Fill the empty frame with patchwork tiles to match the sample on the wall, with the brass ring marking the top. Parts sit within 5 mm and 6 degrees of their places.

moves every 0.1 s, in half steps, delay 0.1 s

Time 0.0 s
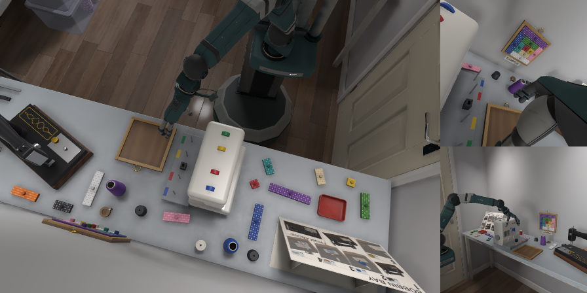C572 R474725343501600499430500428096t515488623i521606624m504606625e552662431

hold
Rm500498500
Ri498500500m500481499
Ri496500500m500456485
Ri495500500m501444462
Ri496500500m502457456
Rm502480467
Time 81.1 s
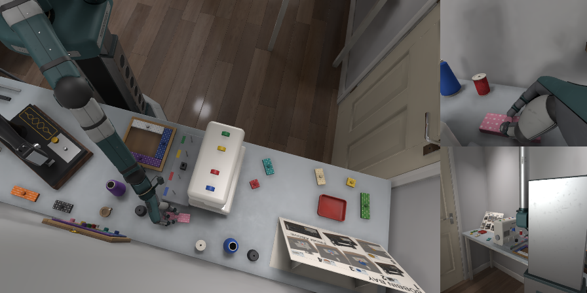C572 R470779267573566486481500402004t515532624i516558625m506544571e408673343

Ri500497499m500500497
R498490502m500500497
R497472503
R494448508
R487432513t501504499
R477420524
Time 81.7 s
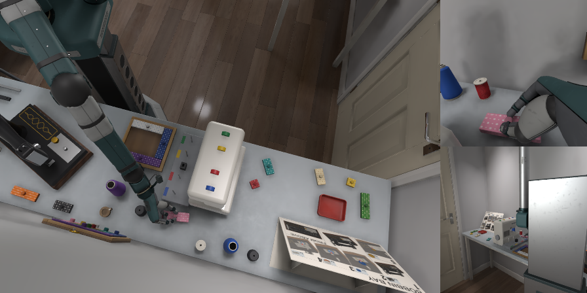C572 R468772268573566486481500402004t515532624i516558625m506544568e409661341

R469412534500502500500t501505499i501496499m500500499
R460410542i501495499m500500498
R454414549500502500500t500506498i501494498m500500497
R445430557500502500500t501507498i501493498m500500497
R437454568502504500500t501508497i501492497m500500497
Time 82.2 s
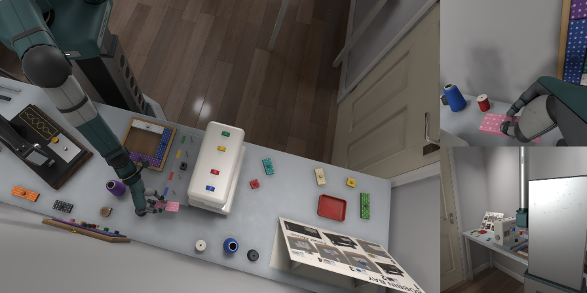C572 R458750278573566484479500402003t515533624i516557625m506544566e406633341

R440482581502502500500t501508498m500501498
R451508593500498500500t501508498m500501498
R465522600500496500500
R475526598502494500500
R482524592502492500500
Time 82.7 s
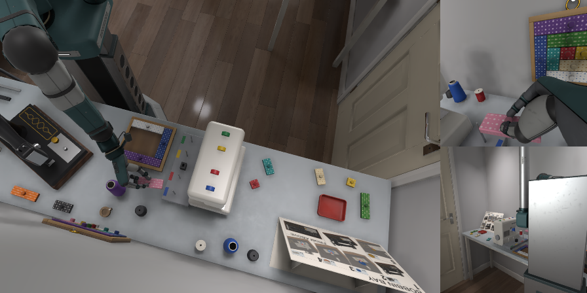C572 R444749301573566485480500402004t515533624i516557625m507545563e407629342

R488522581500492500500
R490522566500492500500
R495524550t501507498i501494498
R497520533500496500500t500504499i500497499m500500501
R500512516t500503499m500499502
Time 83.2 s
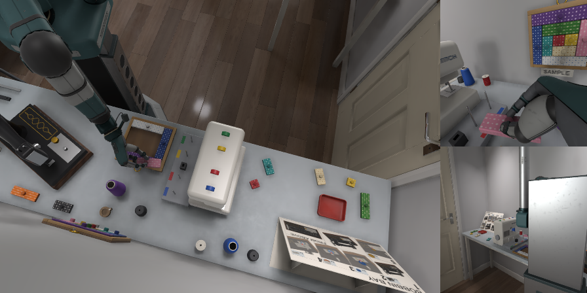C572 R441755318574566489485501401004t515533624i516557625m507545563e411635344

Rm500499503
Rm500499503
hold
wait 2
R502498502
hold
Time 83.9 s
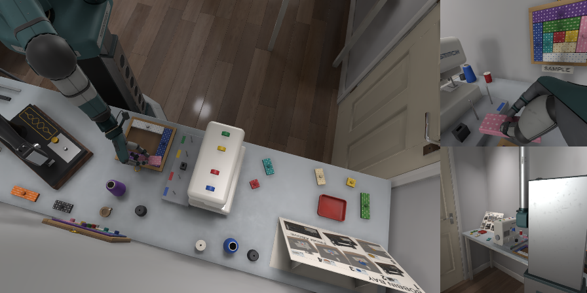C572 R441755319574566490486500401004t515532624i516558625m507544567e412635344

hold
hold
B499500499
B498500495
B495500490
B493500484
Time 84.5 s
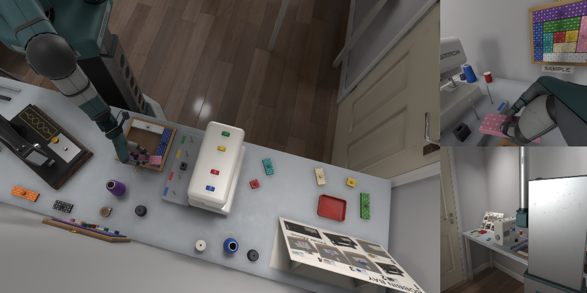C572 R441755319574566489485501401004t515532624i516558625m507544567e411635344

B490500478
R498500500 B488500472
B485500467
B482501462
B480501457
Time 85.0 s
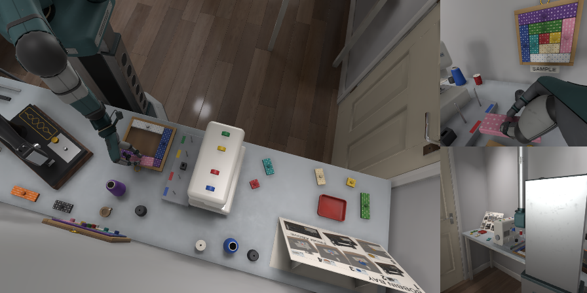C572 R431755319573566483476501403004t515532624i516558625m507544567e403635347

B478501453
B476501450
R500500498 B473501444
B471502439
R498498500 B470502435
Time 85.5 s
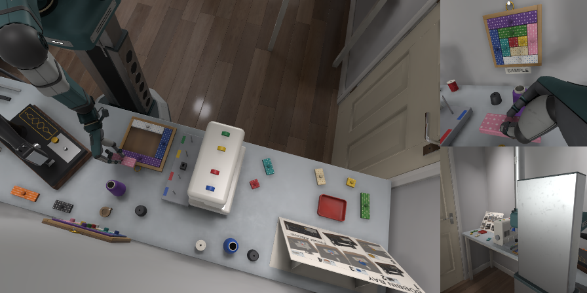C572 R412755320568566469459500409004t515532624i516558625m507544567e389635353

B468502432
B466502430
B465503425
B464503422
B462503420
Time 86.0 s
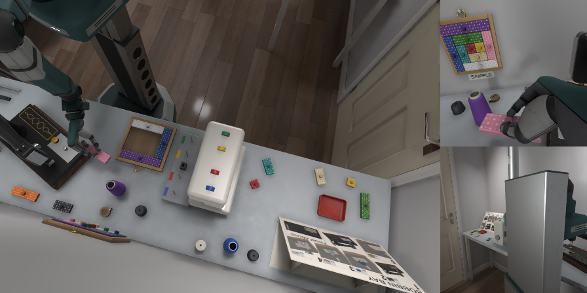C572 R386755328558566453436500423004t515532624i516558625m507544567e372635366

B461503419
R500500502 B460503417
B459504415
B459504413
B458504412
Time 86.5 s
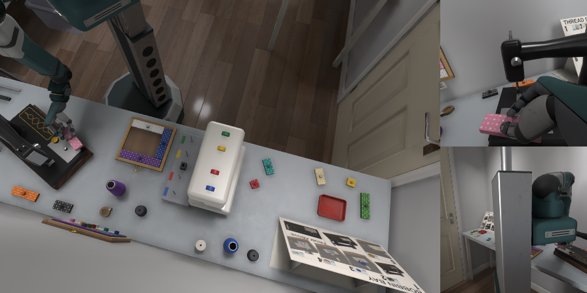C572 R360755346541567437416500446004t515532624i516558625m507544567e358635387

B458504414
B458504413
B458504412
B458504412
B458504413
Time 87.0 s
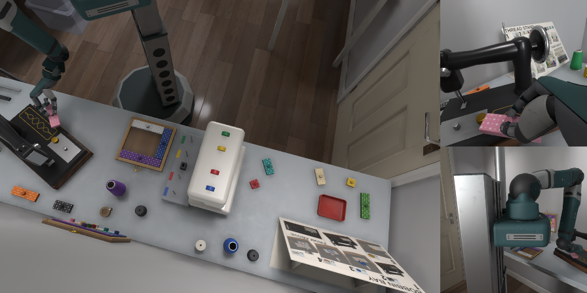C572 R340755373518567428403500476004t515532624i516558625m507544567e351635412

B459504415
B460504416
B461504417
B461504420
B462503423
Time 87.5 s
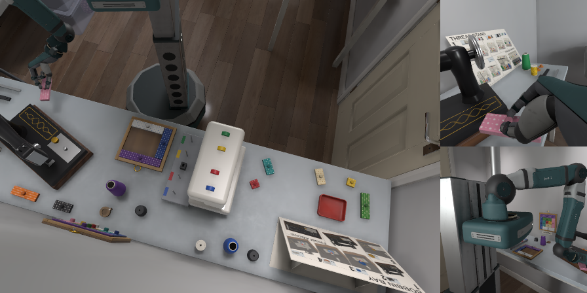C572 R329755403495566425400500507004t515532624i516558625m507544567e352635437

B464503426
Rt501504499m500500501 B465503426
B467503430
B469503435
B471503439
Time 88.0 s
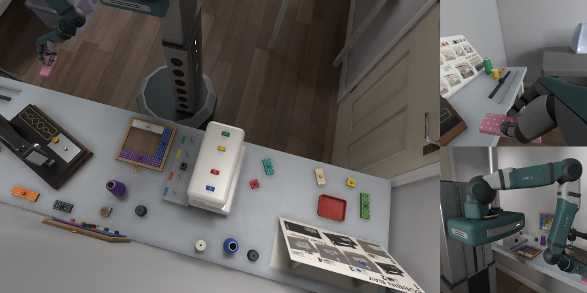C572 R328755432475566430406500534004t515532624i516558625m507544567e359635457

B472503444
R500500500 B474502449
B476502454
B479502458
B481502462
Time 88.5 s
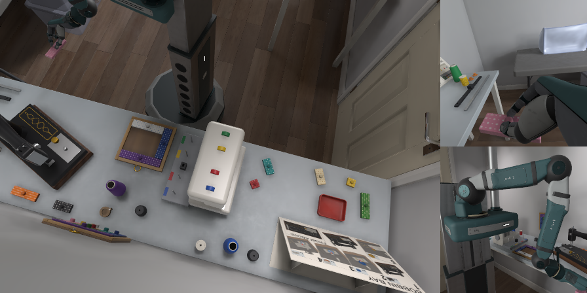C572 R332755453461566437415500553004t515532624i516558625m507544567e367635471

R498500500 B483502467
R500500498 B485501472
B488501478
B491501481
B493501485
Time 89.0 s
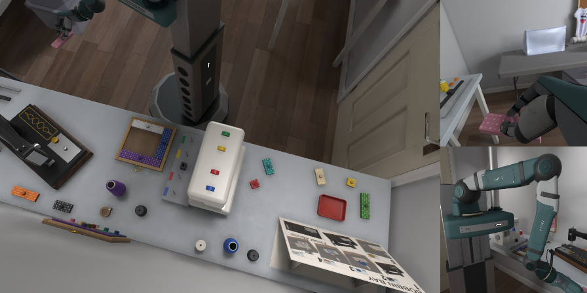C572 R337755463454566441422500562004t515532624i516558625m507544567e373635477

R500500500 B495501489
hold
B497501499
B491501502
B481501506
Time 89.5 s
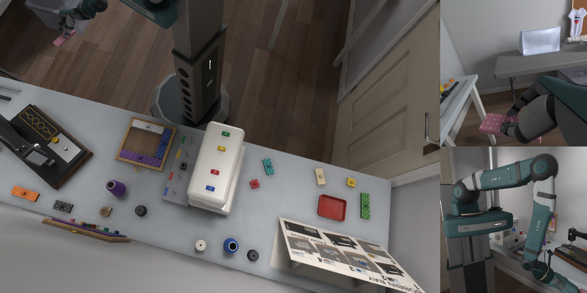C572 R338756465452566442423501564004t516532624i516558625m507544567e376635477

B472501514
B464500523
R502498498500500500500 B457499530
B449498532
B443498532
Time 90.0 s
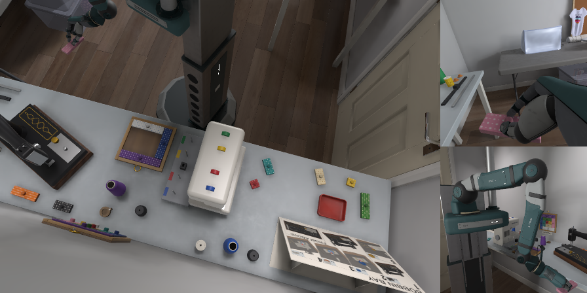C572 R353756450455566441421501561004t516532624i516558625m507544567e392635461

B438497533
B434497534
B430496534
B428496533
B427496532
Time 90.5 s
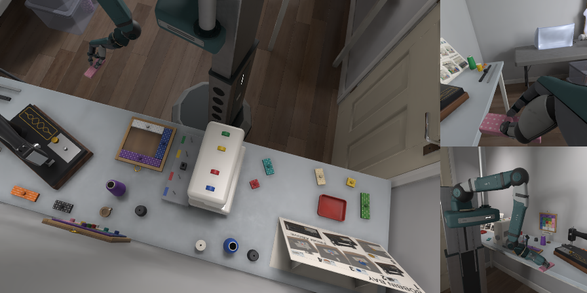C572 R385755418461566436415501553004t516532624i516558625m507544567e423635433

B427496529
B428496528
B430497526
B433497523
B438497522
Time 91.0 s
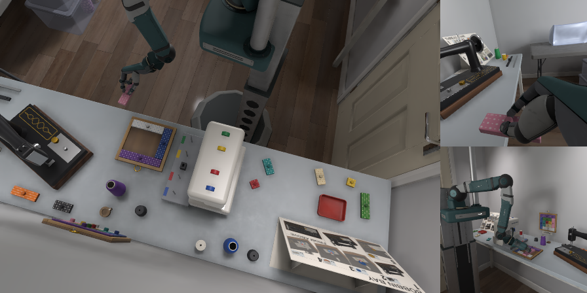C572 R423755389468566433410501543004t516532624i516558625m507544567e459635408

B444497520
B450498516
B456498513
B464498511
B473499508
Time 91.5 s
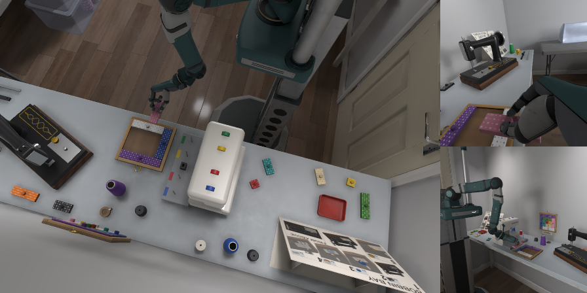C572 R452755370473566430407501536004t516532624i516558625m507544567e484635393

B481499503
B490499502
hold
hold
hold
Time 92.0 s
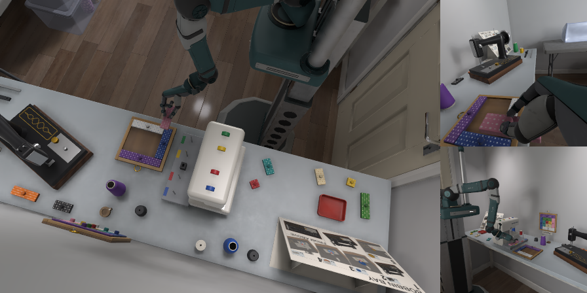C572 R459755367474566430407501536004t516532624i516558625m507544567e490635391

hold
hold
hold
hold
hold
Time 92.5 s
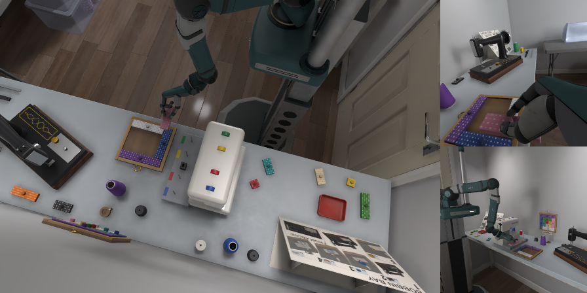C572 R459755367474566430406501535004t516532624i516558625m507544567e490635391

R484504493 B500500500
R466508485
R446514479
R433516476t501505499
R422520471502500500500t501506499i501495499m500500499
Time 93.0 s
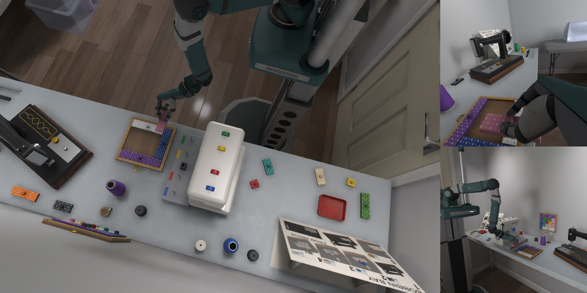C572 R451758363474566430406501535004t516532624i516558625m507544567e489637391

R413524468i501494499m500500498
R411528469t501507498i501493498m500500497
R414528472502502500500t501508498i501492497
R421528477i501491497m500501498
R434526480m500501498
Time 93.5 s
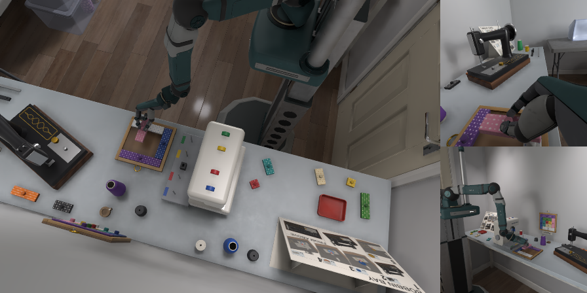C572 R429765355474567431407501536003t516533624i516557625m507544565e488647391

R447528485502500500500
R461530490
R475528498
R488524501
R495514503t501507498i501494498
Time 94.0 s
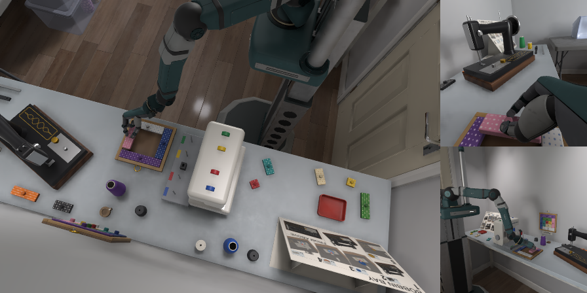C572 R418772351474568431407501536004t516533624i516557625m507545563e488657391

Rt500504499i500496499
Rt500503499i500497499m500499502
Rm500499503
R500498500m500499503
Rm500500503
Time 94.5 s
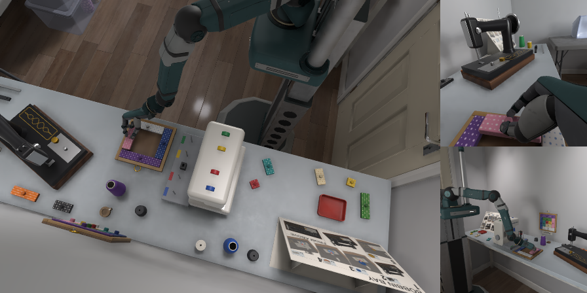C572 R418773351474568431407501536004t516532624i516557625m507544566e488658392

R500500500498502500500
R500502502494504501500
R500506502494504501500
R500512502496502501500
R500516502
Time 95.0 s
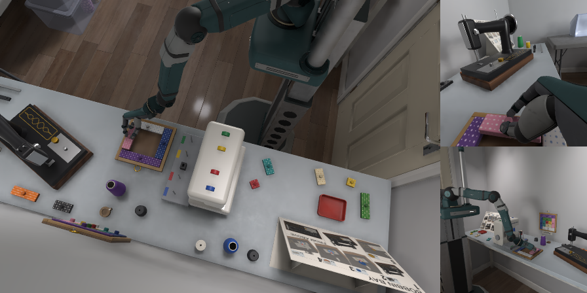C572 R418775351472565430407501538004t516532624i516557625m507544568e488660392

R502518502
R500514500
R498508500
R496502501
R494500501500500502500
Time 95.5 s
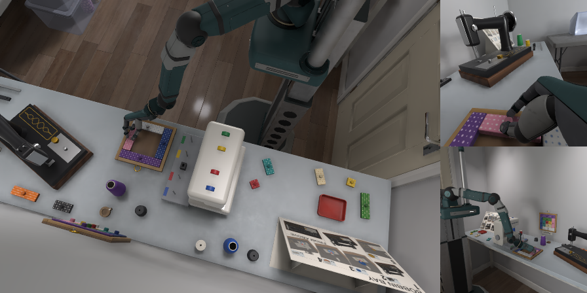C572 R417778351472565430407501538004t516532624i516557625m507544568e488663392

hold
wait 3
Rt500503499i500497499
Rt500501500i500499500
Rt500499500i500501500
Rt500497500i500503500
